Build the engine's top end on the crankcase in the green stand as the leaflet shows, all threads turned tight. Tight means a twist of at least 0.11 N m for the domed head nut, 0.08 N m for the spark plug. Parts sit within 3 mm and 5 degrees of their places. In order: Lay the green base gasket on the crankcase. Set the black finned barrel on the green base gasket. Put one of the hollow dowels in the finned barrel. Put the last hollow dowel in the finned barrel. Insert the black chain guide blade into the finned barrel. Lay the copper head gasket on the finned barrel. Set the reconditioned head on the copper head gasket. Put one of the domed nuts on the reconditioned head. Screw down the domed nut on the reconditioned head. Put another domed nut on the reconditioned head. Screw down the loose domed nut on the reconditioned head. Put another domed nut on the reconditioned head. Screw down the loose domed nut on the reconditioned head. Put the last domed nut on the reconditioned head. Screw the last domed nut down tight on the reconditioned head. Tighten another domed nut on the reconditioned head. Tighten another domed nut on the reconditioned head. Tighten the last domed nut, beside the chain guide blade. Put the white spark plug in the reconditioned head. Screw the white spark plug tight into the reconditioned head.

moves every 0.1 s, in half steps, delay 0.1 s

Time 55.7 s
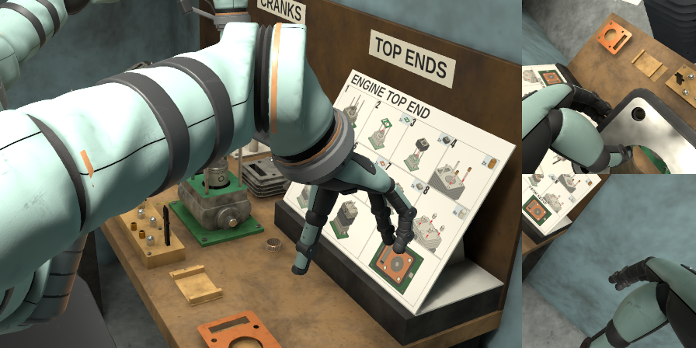C526 R522578374500600500589500546081t513490603i518589604m503590605e455539303 L486596539480591537460458581033t514479604i520434605m505433605e415551541

L497486493
L496492495510500504500
L497506498510500504500
L497514498510500504500
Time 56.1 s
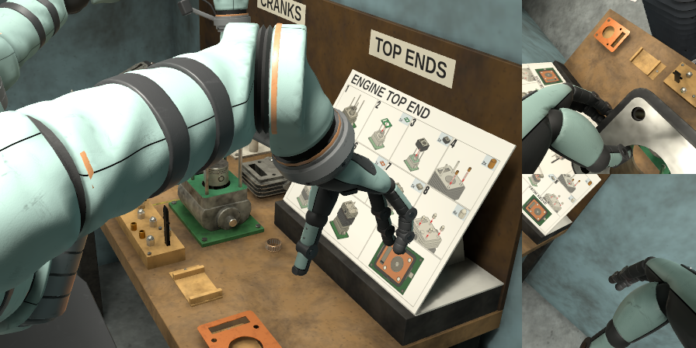C526 R521578374500600500589500546081t513490603i518589604m503590605e455539303 L485597539479589539460455580033t514479604i520434605m505433605e415550541

L497514498510500504500
L498508496510500504500
L497496493
hold
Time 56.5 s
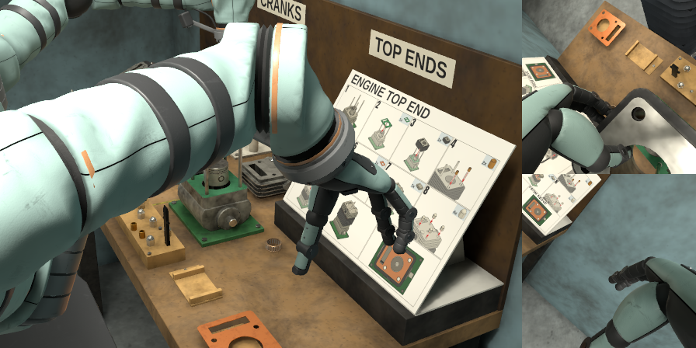C526 R522578374500600500589500546081t513490603i518589604m503590605e455539303 L485603540478588542460453579033t514479604i520433605m505433605e415552542

L497486493
hold
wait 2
L499486490
L499484490
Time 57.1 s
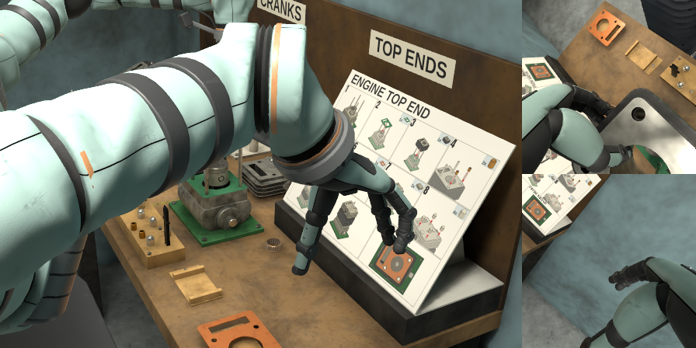C526 R522578374500600500589500546081t513490603i518589604m503590605e455539303 L485603540478588542460453579033t514479604i520433605m505433605e415553542

hold
hold
hold
L499492494504502500500
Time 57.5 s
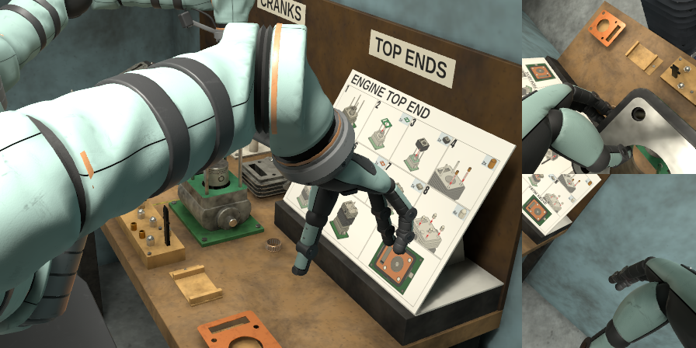C526 R522578374500600500589500546081t513490603i518589604m503590605e455539303 L485602540478588542460453579033t514479604i520433605m505433605e415552542

L498496496503502499500
L496498495
L496498495
L497498493
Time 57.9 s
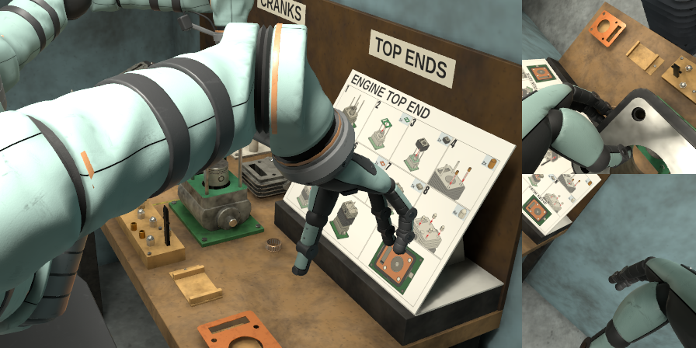C526 R522578374500600500589500546081t513490603i518589604m503590605e455539303 L485604540480589541460455580033t514479604i520434605m505433605e415553542

L499498494
L499498494
L497496493
L497492493
